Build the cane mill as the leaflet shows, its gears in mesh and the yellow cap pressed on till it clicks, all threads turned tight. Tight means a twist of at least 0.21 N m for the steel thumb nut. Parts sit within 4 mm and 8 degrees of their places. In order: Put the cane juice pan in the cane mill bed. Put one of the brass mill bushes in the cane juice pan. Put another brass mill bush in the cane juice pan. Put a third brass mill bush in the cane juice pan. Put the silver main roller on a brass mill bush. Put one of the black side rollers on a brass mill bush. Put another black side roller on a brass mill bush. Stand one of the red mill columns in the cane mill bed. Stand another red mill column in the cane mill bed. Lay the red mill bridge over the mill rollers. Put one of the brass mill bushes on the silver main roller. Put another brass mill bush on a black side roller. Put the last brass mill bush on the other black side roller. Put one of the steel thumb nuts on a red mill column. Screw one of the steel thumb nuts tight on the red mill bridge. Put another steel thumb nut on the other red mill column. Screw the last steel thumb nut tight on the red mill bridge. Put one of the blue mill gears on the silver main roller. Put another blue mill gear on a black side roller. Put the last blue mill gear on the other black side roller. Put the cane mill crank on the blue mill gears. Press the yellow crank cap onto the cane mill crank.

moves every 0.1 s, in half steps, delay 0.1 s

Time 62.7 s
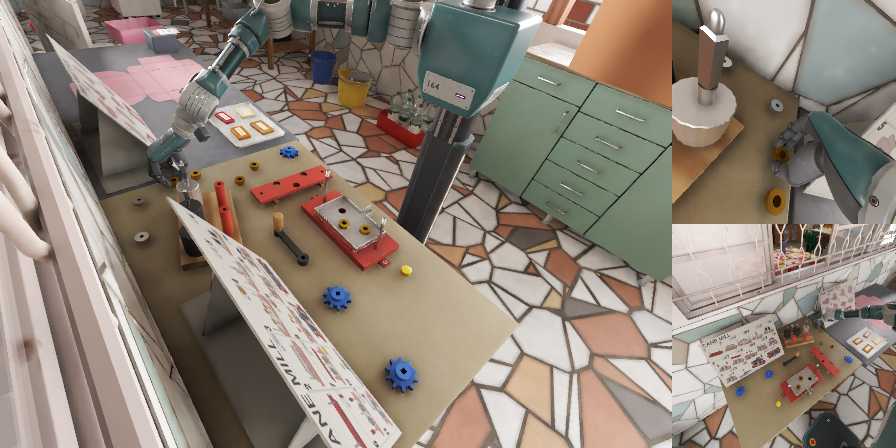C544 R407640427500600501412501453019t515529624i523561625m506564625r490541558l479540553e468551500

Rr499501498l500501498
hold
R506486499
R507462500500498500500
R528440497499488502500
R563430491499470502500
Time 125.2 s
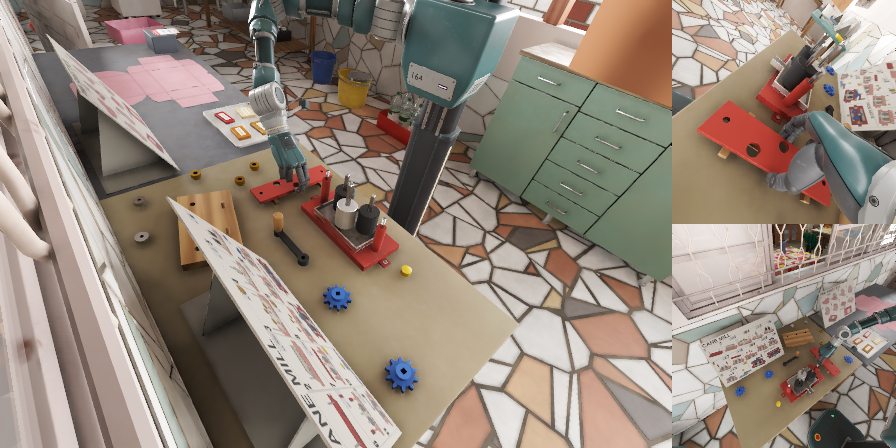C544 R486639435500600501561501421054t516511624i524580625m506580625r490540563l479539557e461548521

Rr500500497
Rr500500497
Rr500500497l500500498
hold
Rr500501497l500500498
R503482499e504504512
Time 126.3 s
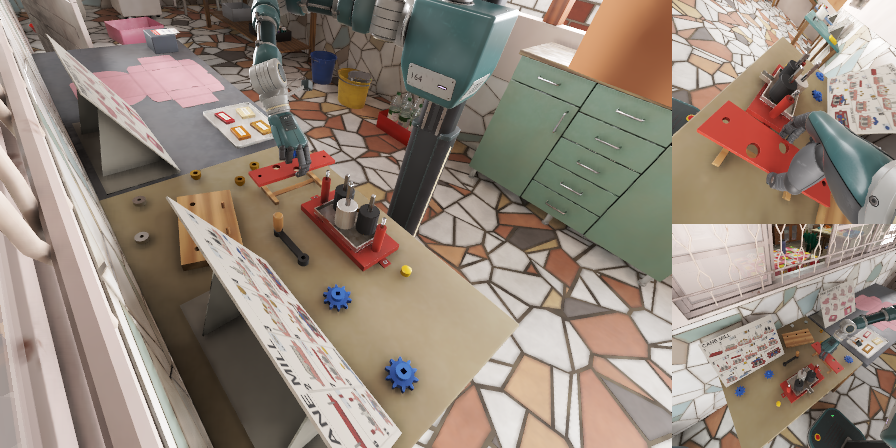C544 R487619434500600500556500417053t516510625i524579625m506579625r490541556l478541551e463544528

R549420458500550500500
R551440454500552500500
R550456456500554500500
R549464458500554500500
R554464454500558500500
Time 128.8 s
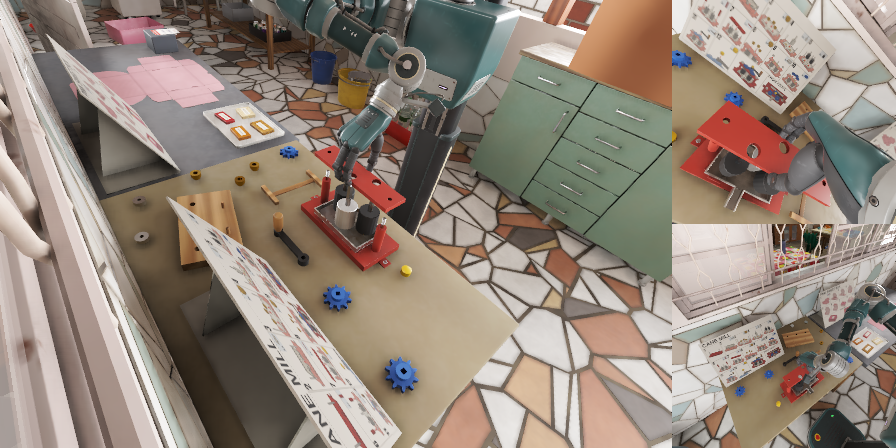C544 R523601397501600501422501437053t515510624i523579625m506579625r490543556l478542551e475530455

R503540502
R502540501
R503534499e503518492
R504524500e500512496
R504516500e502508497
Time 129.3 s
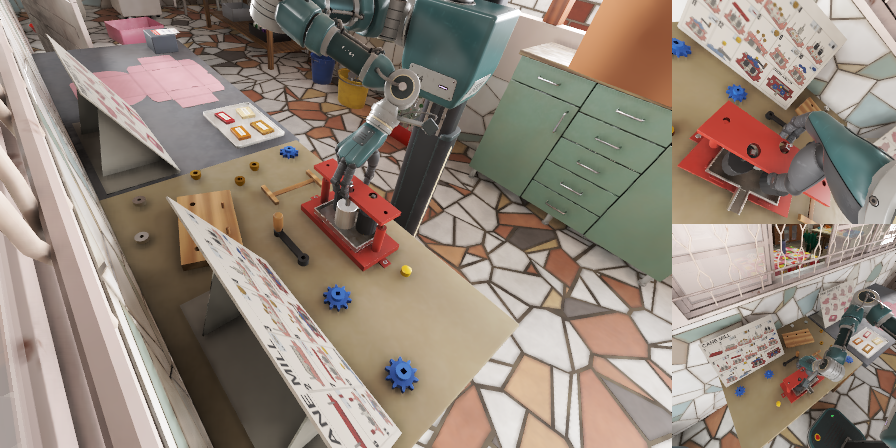C544 R523611397501600501422501437053t515511624i523579625m506579625r490543556l478542551e475536453

R502512501
hold
hold
hold
R502504501
R503510502
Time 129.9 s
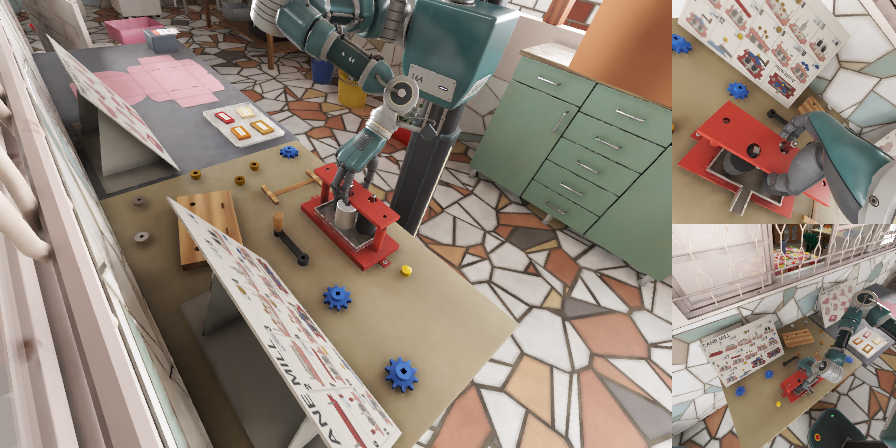C544 R523613397501600501422501437053t515510624i523579625m506579625r490543556l478542551e475537453

R504516500
R504518500
R504514500
hold
hold
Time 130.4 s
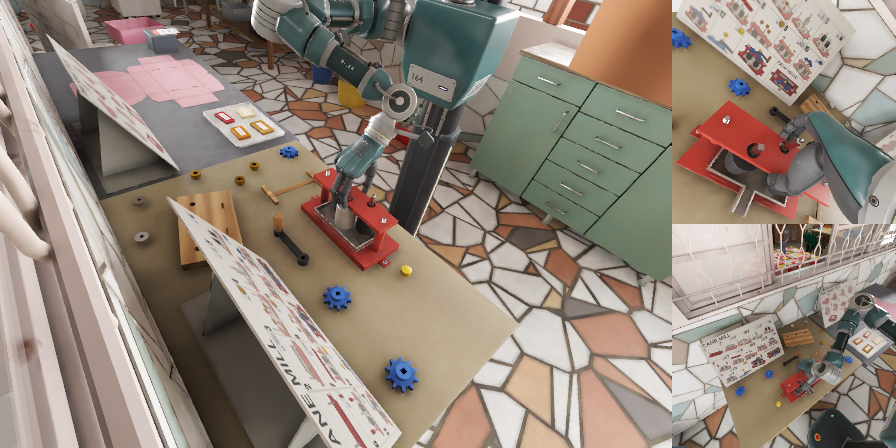C544 R523617397501600501422501437053t515510624i523579625m506579625r490543556l478542551e475540452

hold
R502504501t501518498i499491499m500491498
R502508501t501500500i500499500m500499500
R502506501t500499500i500501500m500501500
Rt500499500i500502500m500502500
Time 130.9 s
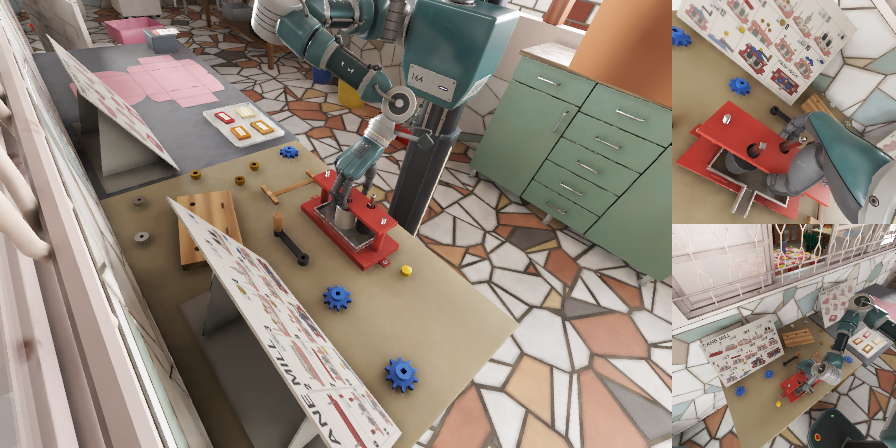C544 R523619398501600501422501437056t515508624i523579625m506579626r490543556l478542551e475541452

R504500500t500499500i500503500m500502500
Rt500499500i500503500m500503500
Rt500495500i500507500m500508500r500498504l500499503
R502496501t500497500m500507500r500499504
R502470501r500498507l501498506
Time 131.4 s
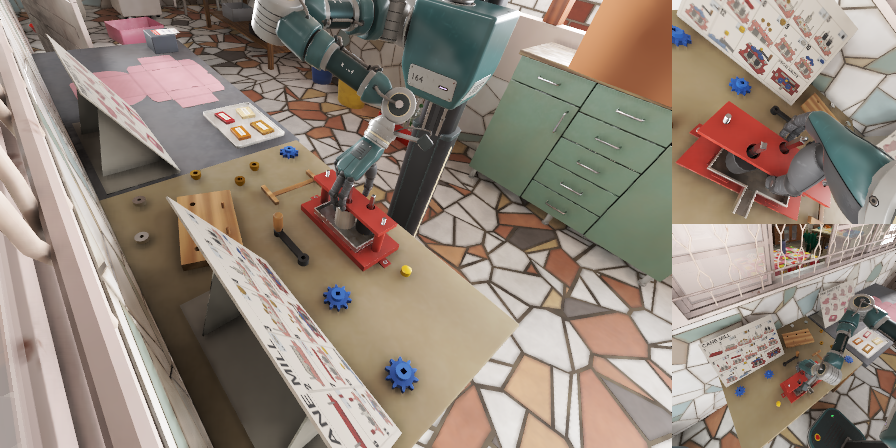C544 R523618398501600501422501437068t515504624i523587625m506587626r490542559l478541553e475541452

R496444502t500501500l500499503e496460514
R471426512500502500500r500500504
R439430525r500500502l500500502
R411460535r500500502
R395494541e450494613
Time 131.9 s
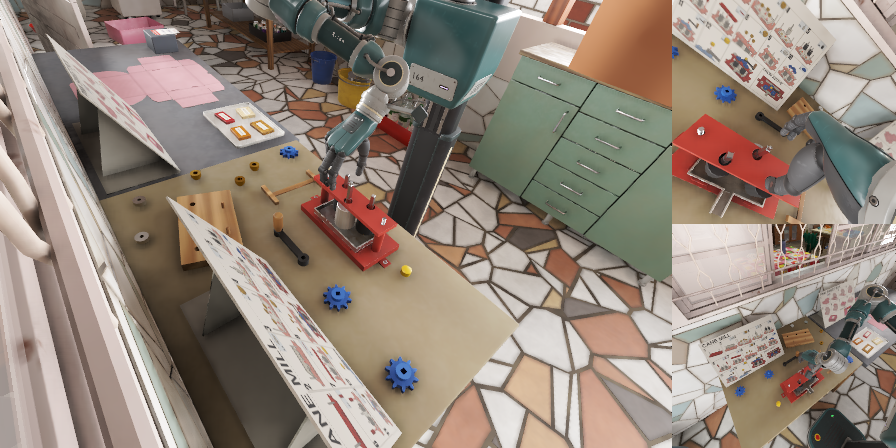C544 R512604402501600501422501438069t515505624i523588625m506589625r490541564l478540557e468531466

R389518543r500500502l501500501e455508617
R390528541499500502500l501500501e465518613
R393532540e473522611
R392532542l500499501e481522610
R390532541e490522601
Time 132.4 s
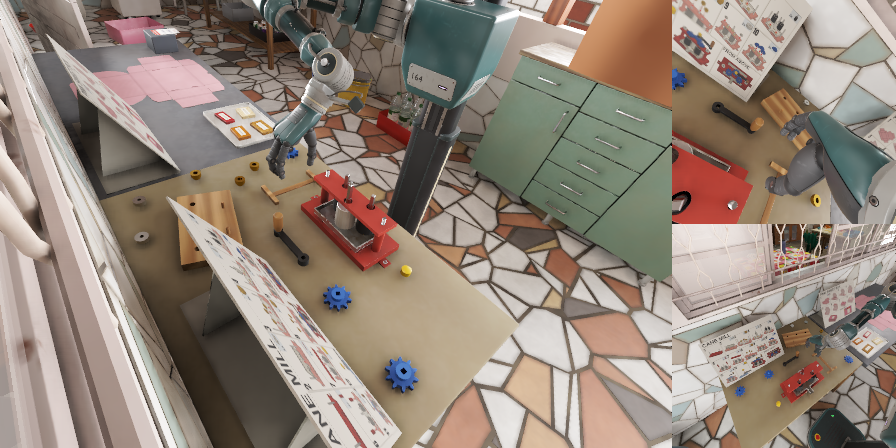C544 R483611413501600501422501437069t515505624i523588625m506589625r490541566l479539559e460535495

R390532541499502502500e495522592
R392532542e501520584
R392532542e504518574
R390532541
R390530541
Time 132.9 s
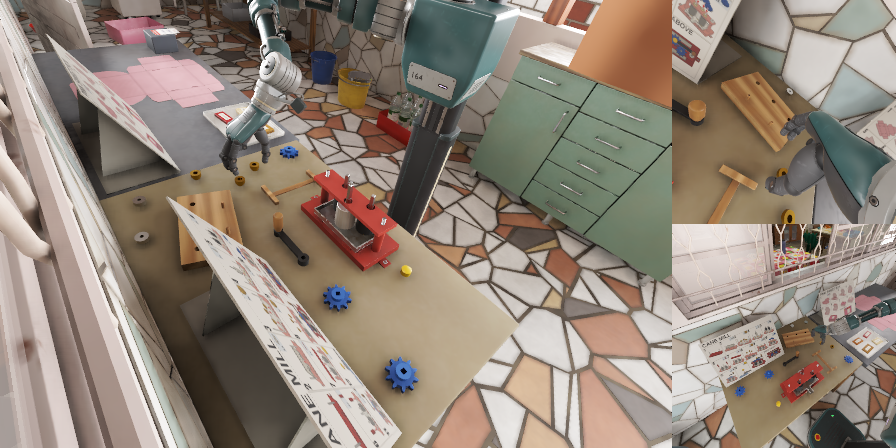C544 R453620424501600501422501438069t515505624i523588625m506589625r490541566l479539559e460540516

R390532541
R392532542499502502500e506512528
R393532540e505514522
R400532537e502526516
R421536530e501524506
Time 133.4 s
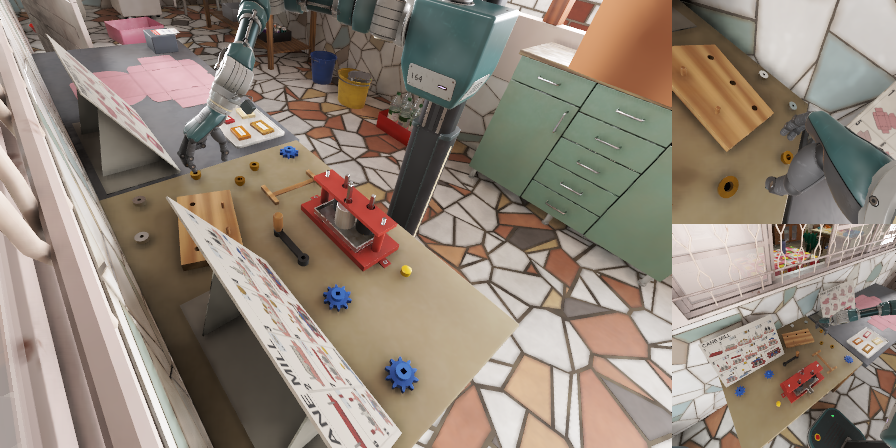C544 R425629435501600501421501438069t515505624i523588625m506589625r490541566l479539559e461545524

R449538520e497516493
R478526507499500502500e498510492
R496508502
hold
hold
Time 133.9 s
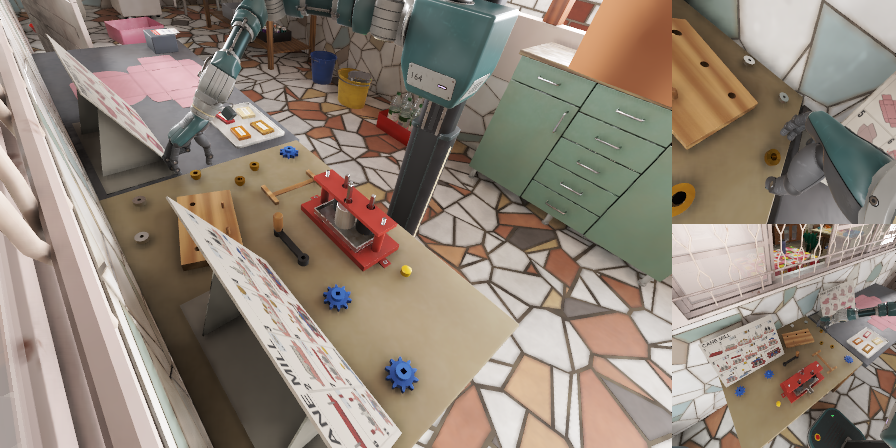C544 R418634438500600500421500438069t515505624i523588625m506589625r490541566l479539559e461547523

R504502498t500503500i500497500m500497500
R506508499501502503500t500506500i500495500m500495500
R506506499i500495500
Rt500505500i500495500m500495500
R503498499t500505500i500495500m500495500
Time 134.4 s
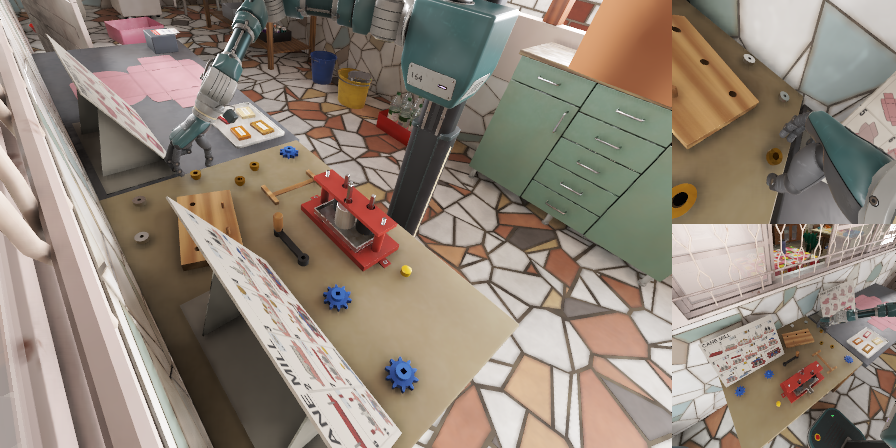C544 R418635437499600501421500439057t515510624i523583625m506583626r490541566l479539559e461548522

R503502499i500495500m500495500
R503506499t500504500i501495500m500495500
R503508499t500504500i501495500m500495500
R502512501t500504500i500495500m500495500
R503514502t500504500i500495500m500495500
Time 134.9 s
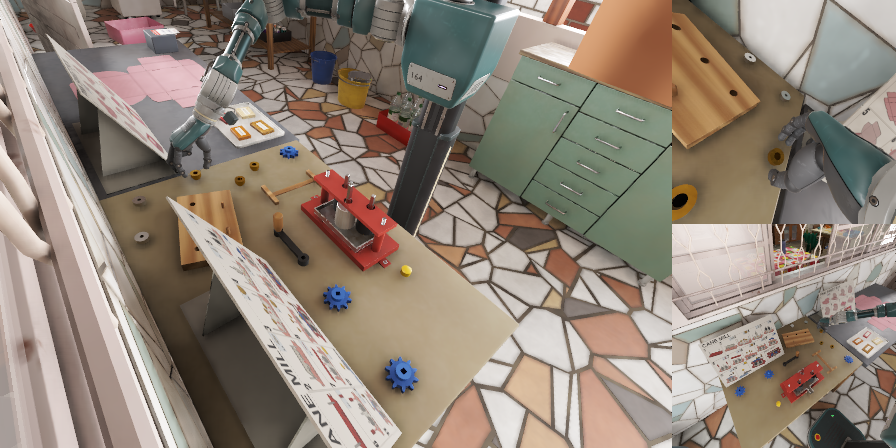C544 R418637437499600501421500439043t515517624i524575625m506575626r490541566l479539559e461548521

R503514502t500504500i500495500m500495500
R503510499t500504500i500495500m500495500
R503506499t500504500i500495500m501495500
Rt500504500i500495500m501495500
Rt500504500i500495500m500494500
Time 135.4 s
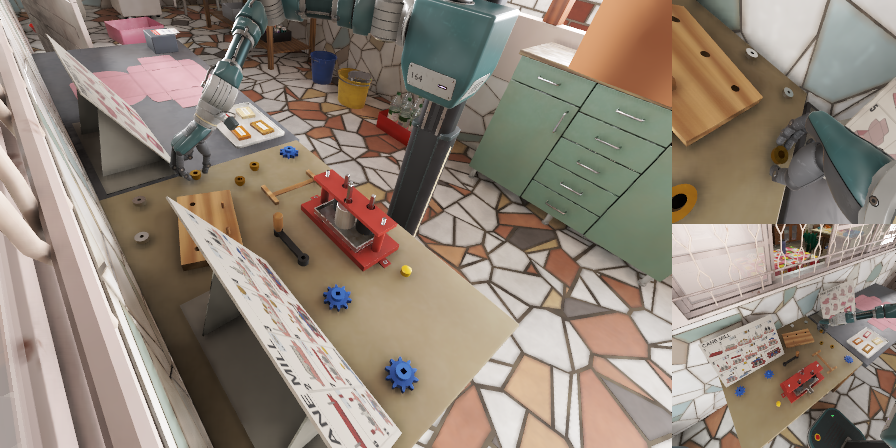C544 R418640437499600501421500439030t515522624i524567625m507567626r490541566l479539559e461550521

Rt500504500i500495500m500494500
Rt500504500i500495500m500494500
Rt500505500i500495500m500494500
Rt500503500i499499500m500498499
Rt500509498i499497499m499496498r500500498l500501499
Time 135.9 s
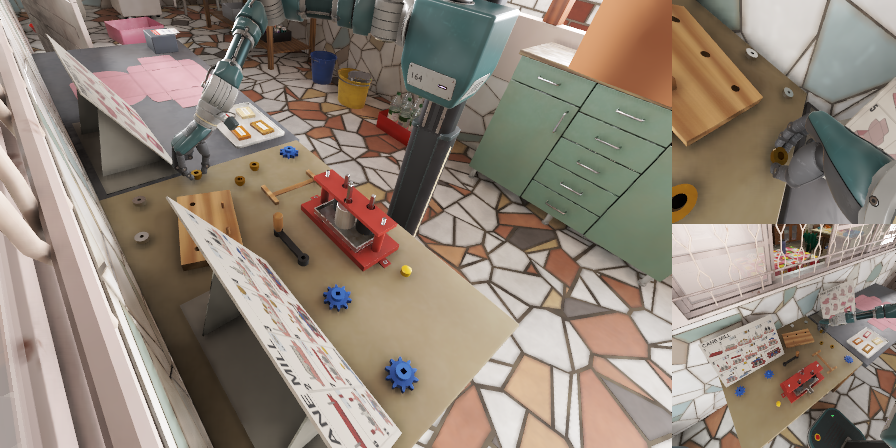C544 R418640437499600501421499439022t515525625i524562626m507562626r490541566l479539559e461549521

Rt501516495i499494497m499494496r500500497l501500497
Rt501517495i499493497m500493496l501501497
R503494499t501517495i499491497m500491496r500500497
R506476499t501516496m500491497r500500497l501500498
R515456495r500500497l500500498
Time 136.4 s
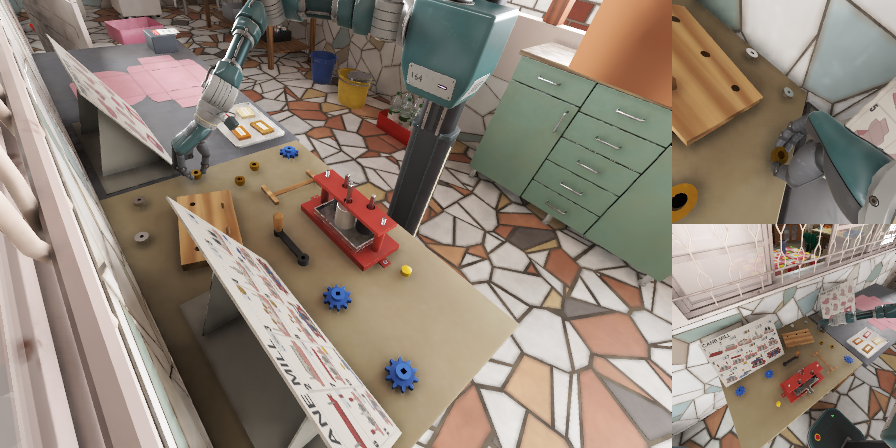C544 R418639437499600501421500439019t515527624i524562625m506561625r490541562l479540556e461549521

R549446484r500500497l500500498
R584444469e502482504
R605446459r500500497l500501498e498482492
R609450456e496482483
R609454456e494486472
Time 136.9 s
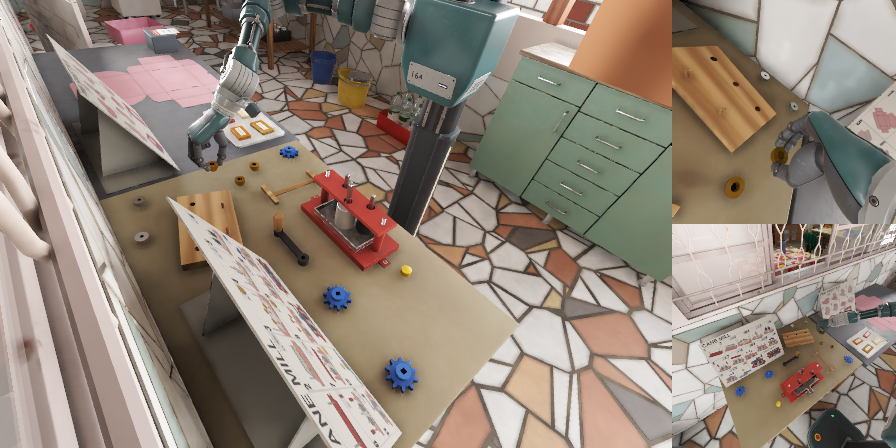C544 R438625429498600500421499439019t515527624i524561625m506561626r490541558l479541553e461545522

R608454458r499501498l500501498e493484462
R611452457501498498500e492480457
R611452457e494478443
R611452457r500502499
R610452459
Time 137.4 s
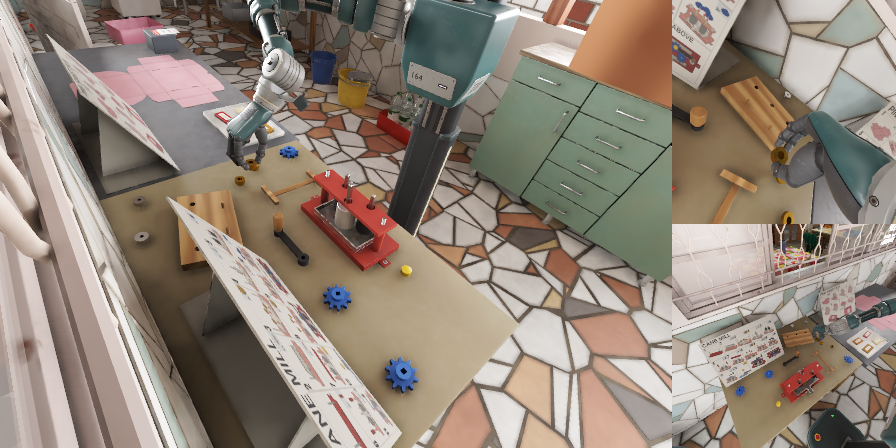C544 R466613418499600500421499439019t515527624i524561625m506561626r490542556l478542551e459540509

R610452459
R608452458e507468412
R611454457
R611452457
R610454459e530470398
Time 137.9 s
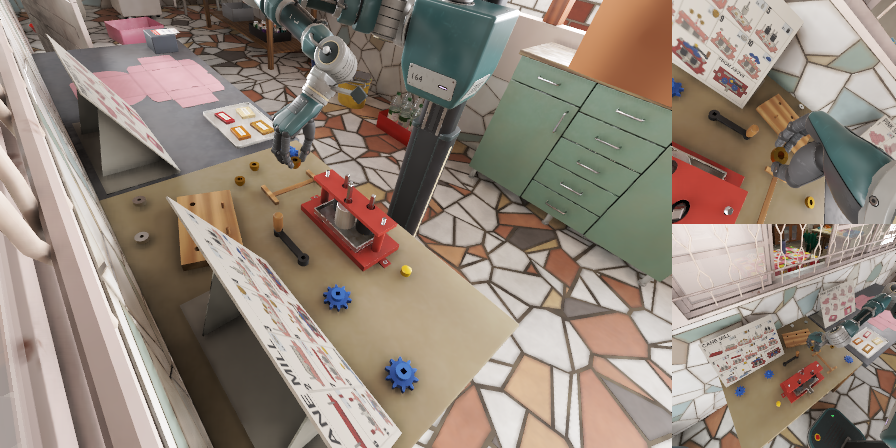C544 R493601407499600500421499439019t515527624i524561625m506561626r490543556l478542551e462533484

R608454458e536468400
R608460458e549472396
R604474460e553482401
R576506471e541498426
R544532483
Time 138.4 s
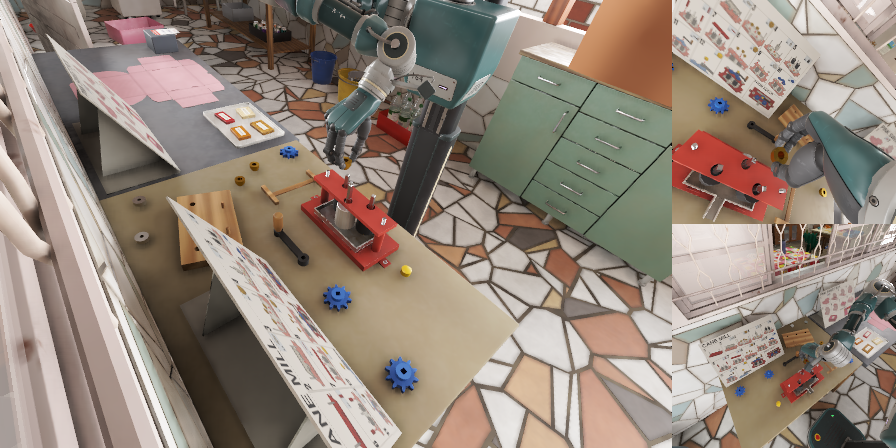C544 R519593396499600500421499439019t515527624i524561625m506561626r490543556l478542551e473527459

R517530496
hold
R502500501
hold
R503502499
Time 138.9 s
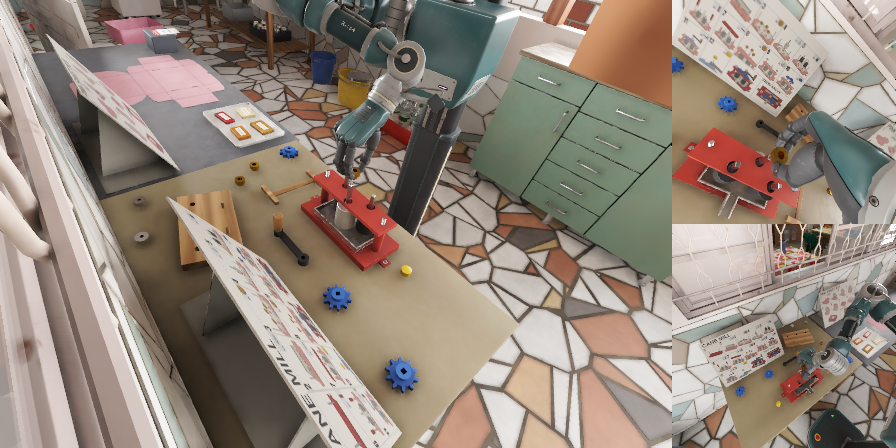C544 R521597396499600500421500439019t515527624i524561625m506561626r490543556l478542551e474529456

R501504498
R499508497
R499514497
R501518498
R504526500
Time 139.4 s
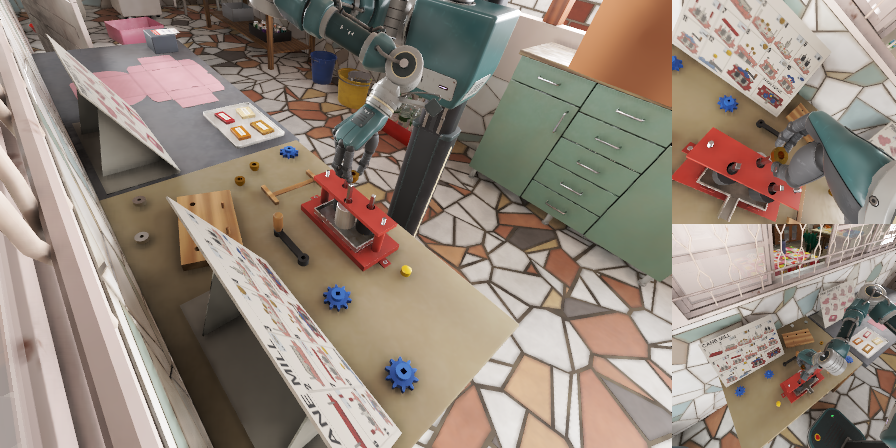C544 R520600395499600500421500439019t515527624i524561625m506561626r490543556l478542551e474531456

R504532500
R502542501
R502550501
R502552501
R504546500e499524494
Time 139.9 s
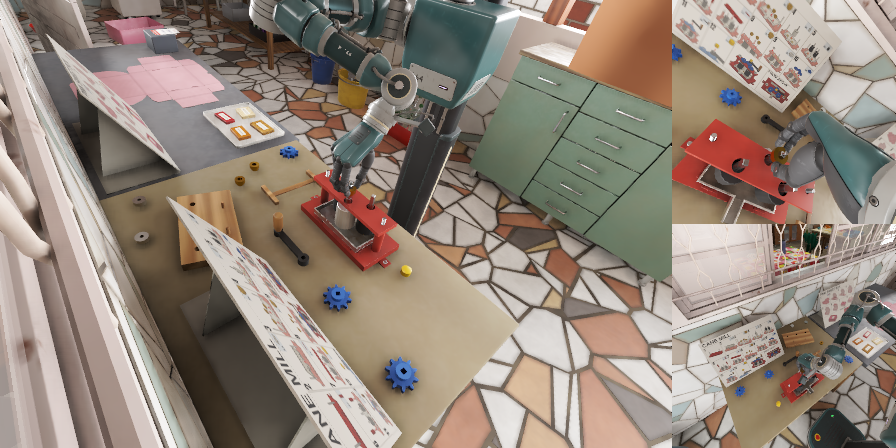C544 R520612396499600500421500439019t515527624i524561625m506561625r490543556l478542551e474538454

R504528500e500510496
R503508499t502517496
R502498501500500500500
hold
R503500499t501513497i498493499m500494498
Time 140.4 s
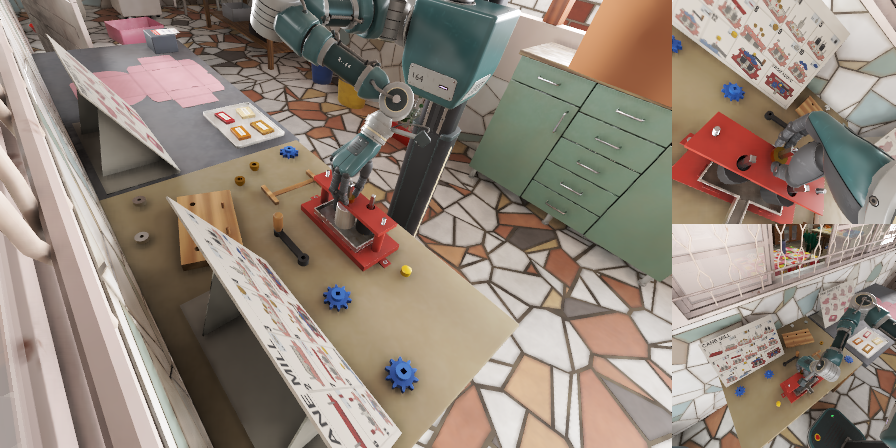C544 R520615396500600500421500439019t516527625i524561625m506561626r490543556l478542551e474540453

R503502499t500504499i499498499m500498499
Rt500499500i500500499m500501500
R502502501t500499500i501501500
Rt500499500i500502500m500502500
Rt500498500i500503500m500502500
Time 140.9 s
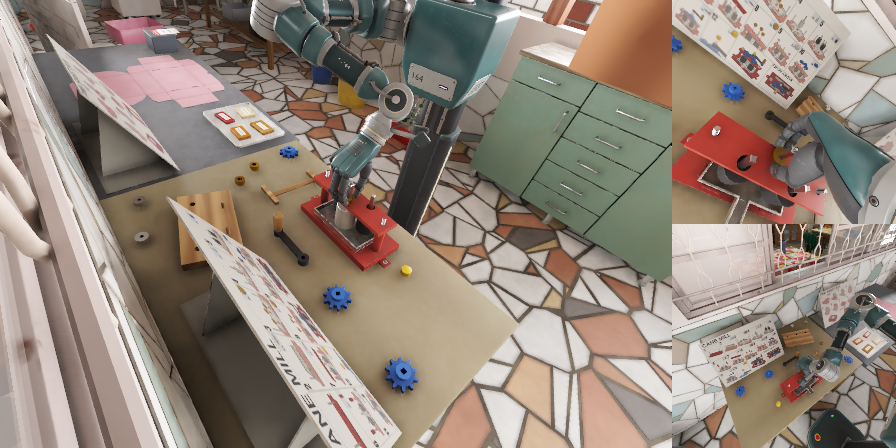C544 R520616396500600500421500439023t516525625i525563626m506563626r490543556l478542551e474540453

R503496499t500495500i500506500m500507500r500499501l500499501
R499470502t499488499i500512500m500513499r500499502
R487446508t500490499r500498506l501498505
R453448529t500497500i499507500m500507500r500499504l501499504
R418472549e450474599
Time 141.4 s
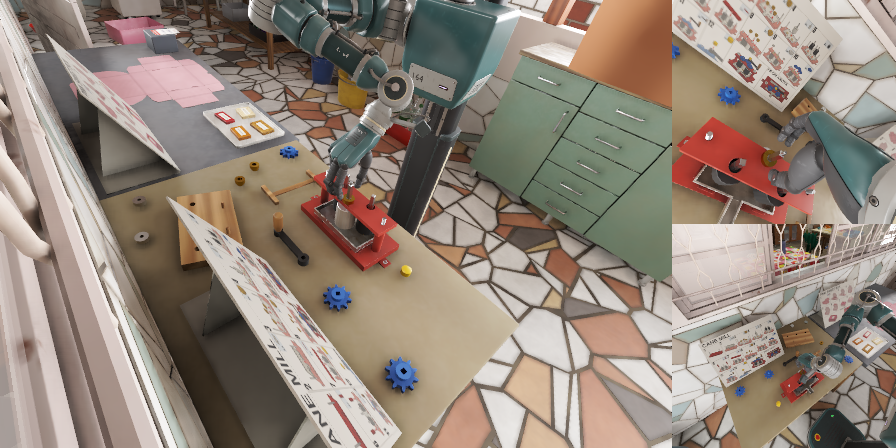C544 R516608398499600500421500438047t515514624i524576625m507576625r490541561l479539555e471535460

R396502557r500498503l500500502e443492621
R394526557r500498503e451512623
R395542559r500499503l500500502e462524621
R398544558r500500502l500500502e473522619
R398542555e481524621
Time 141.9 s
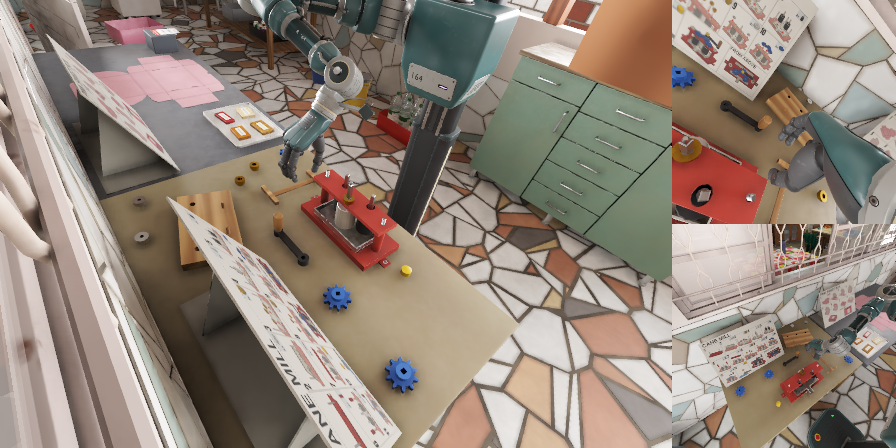C544 R488614413500600501421500438045t515516625i524576625m507577626r490539564l478539558e460537491

R396542557r500501501l500500502e490526618
R395542559r500501501e500522607
R396542557l501500501e505518599
R398544555e509516589
R404544552e512528577
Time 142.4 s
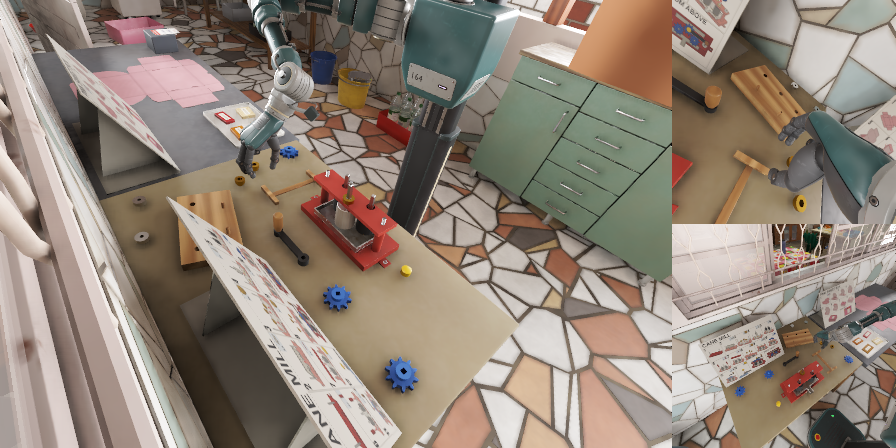C544 R461625428500600501421500438045t515516625i524576625m507577626r490540566l479539560e460543517

R425546542e509532556
R451544528
R477526514
R495510504
hold
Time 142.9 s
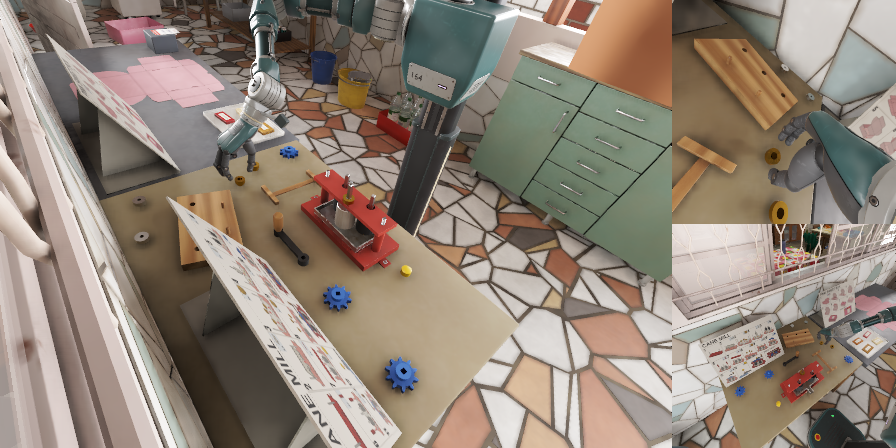C544 R448634435500600501421500438045t515516625i524576625m507577626r490540566l479539560e462548524

hold
R503510499498502499500t500503500i500497500m500497500
R501522498t500505500i500495500m500494500
R501528498t500505500i500495500
R504524498t500505500i500495500m500494500
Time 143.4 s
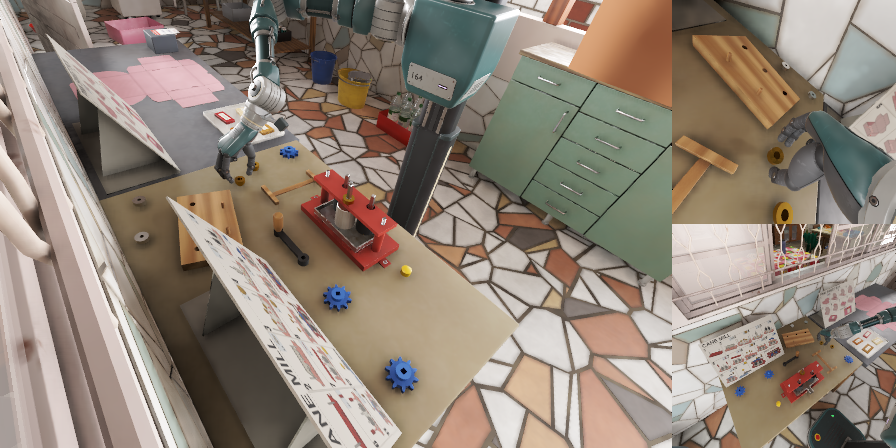C544 R448638435500600500421500439036t515520625i524572625m507572626r490540566l479539560e461549523

R504514500t500505500i500495500m500494500
R503504499499500502500i500495500m500494500
Rt499505500i500495500m500494500
Rt499505500i500495500m500494500
Rt500505500i500495500m500494500
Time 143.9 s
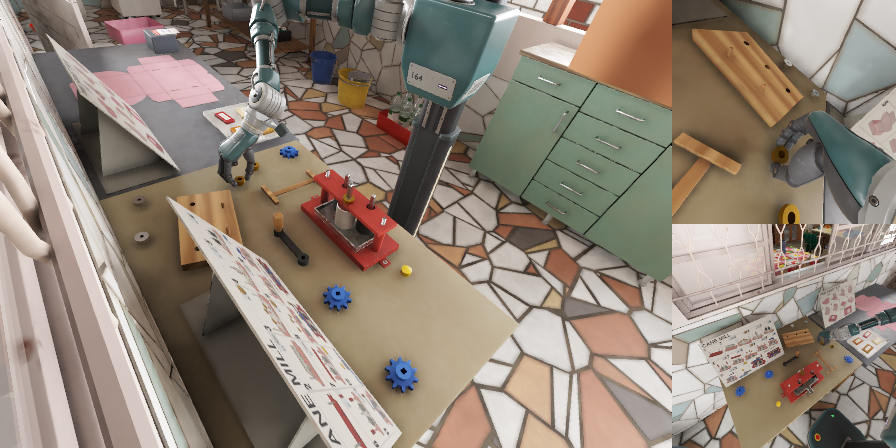C544 R448640435500600500421500439023t515526625i524565626m507564626r490540566l479539560e461550522

Rt500500499i500495500m500499499
Rt500505498i500498499m500497498
Rt501512497i499497498m499495497r500500498l500500498
Rt501518496i499495498m499492497r500500497
Rt501514497i499495499m500494498l501500497
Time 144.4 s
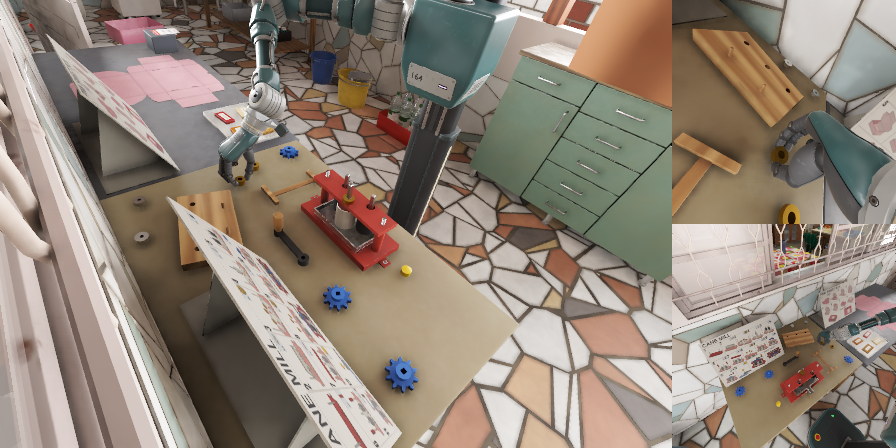C544 R448640435500600500421500439020t515528624i524563625m506562625r490540564l479540558e461551522

R504494500t501512497r500500497
R506476499i499494498r500500497l501500498
R513456494500496500500m499493497r500500497l500500498
R545442479500486500500e497476501
R579440463502476501500r500500497l500500498e496474483
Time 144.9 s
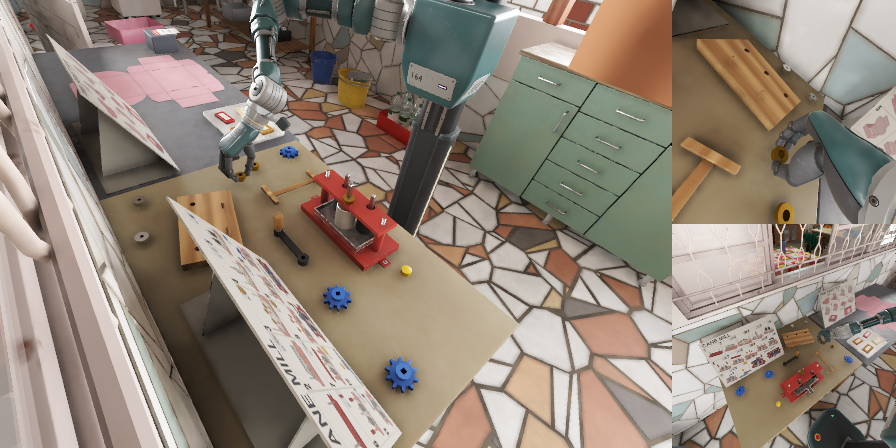C544 R452633433500600500423500436020t515528624i524563625m506563625r490540560l479540555e461548523

R601442451502468501500e492474471
R606446450500466500500t500511497r500501498l500501498e492476464
R605446451500466500500t500512497i499494498r500501498l500501498
R605444451500466500500t500511497m500494498
R606444450500466500500r499501499l500501499
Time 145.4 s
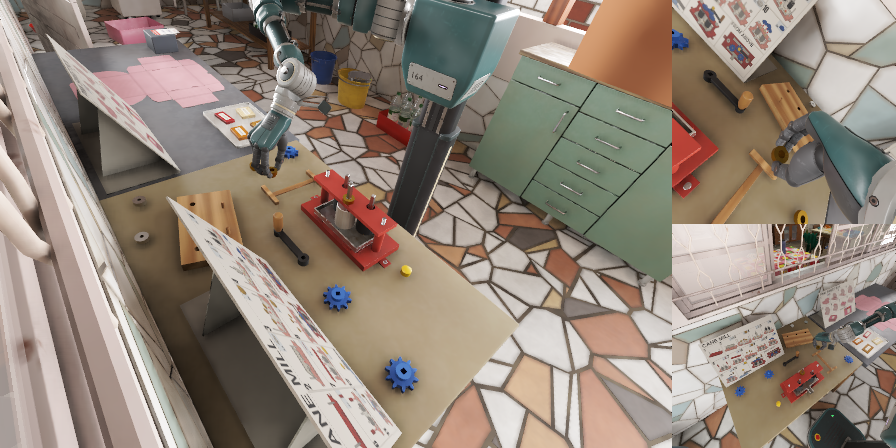C544 R478618420499600500445499416020t515528624i523563625m506562625r491541557l479541552e459542512

R606444450500466500500l500501499e500468431
R606446450501468498500e503460426
R604446450503468499500r500502499e509458420
R604446450500466500500t501513497e513460420
R606444450500466500500e517462418
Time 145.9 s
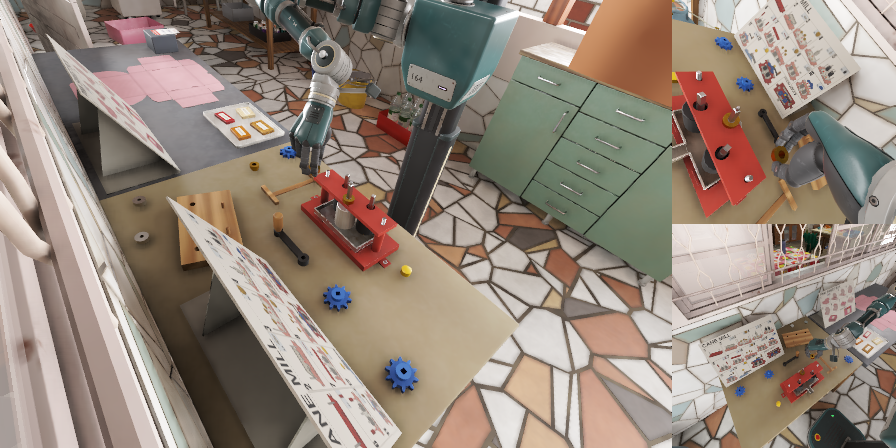C544 R505604406499600500472500404020t515528624i523563625m506562625r490543556l478542551e461532492

R605444451500466500500t500512497e523462420
R604450450500466500500e531462420
R600474453500468500500e534474417
R592502457500472500500
R562534471499482497500t501513497i499494499m500493498
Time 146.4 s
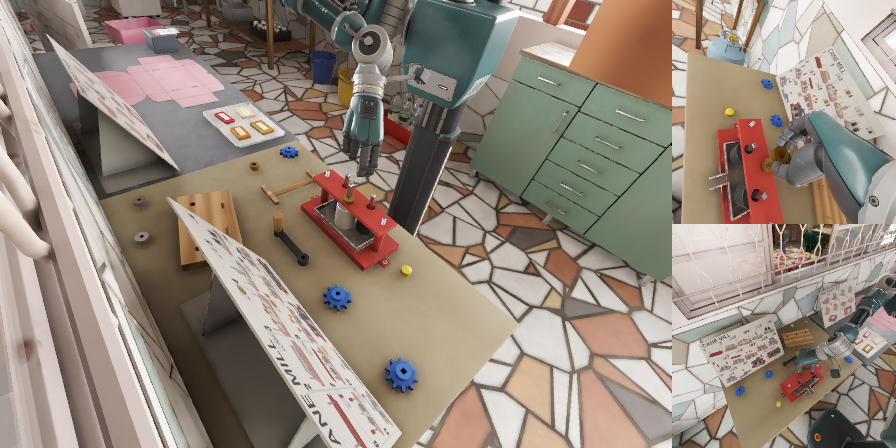C544 R530596394499600501501501400020t514528624i523563625m506562626r490543556l478542551e469524469

R529550488499492497500t501515496i499493498m500492497
R507538500t501513496m500493497
R502514501t501511497i499494498
R503502499499500502500
R503500499t501512497m500494498
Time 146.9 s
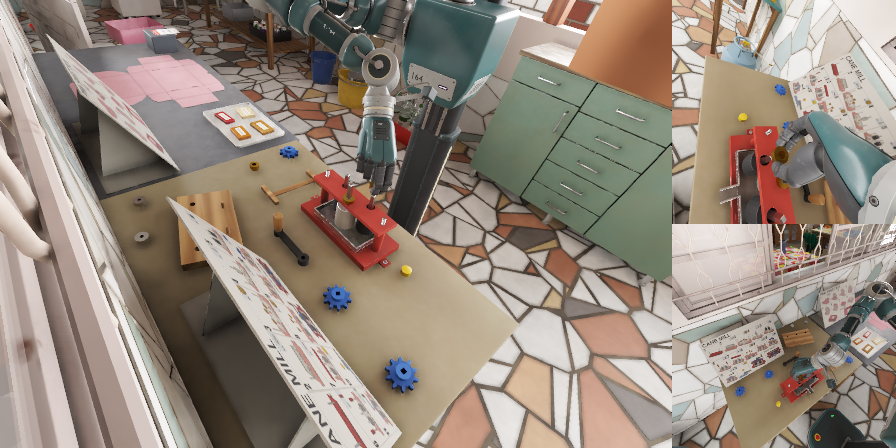C544 R534603392500600500505500400020t514528624i523563625m506562625r490543556l478542551e469530465

hold
R502500501
R503504499
R503508499
R503514499
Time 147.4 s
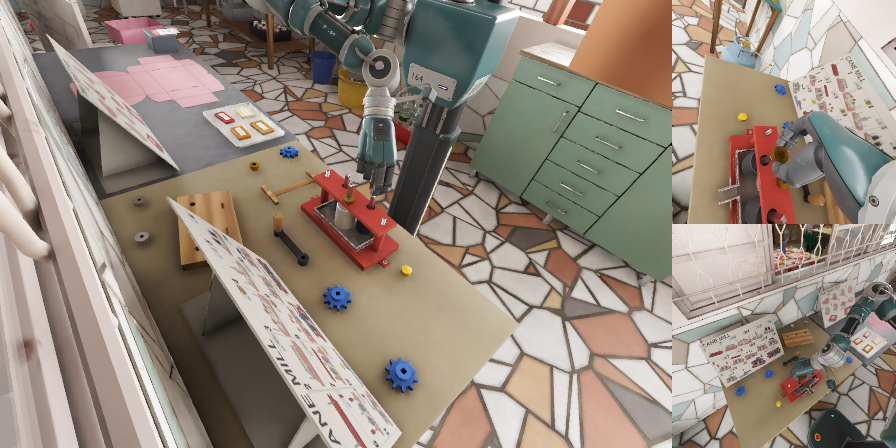C544 R534604392499600500505500400020t515528624i523563625m506562626r490543556l478542551e469531464

R504518500
R504526500
R503534499498500499500e498522496
R502542501
R503542502
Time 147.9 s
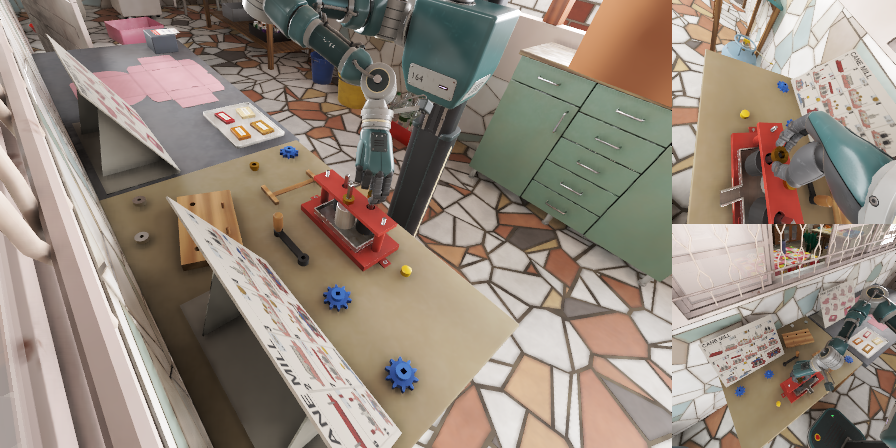C544 R534611392500600500505500400020t515528624i523563625m506562626r490543556l478542551e469536463

R504528500
hold
hold
hold
R502502501t500506499i500497499m500497499
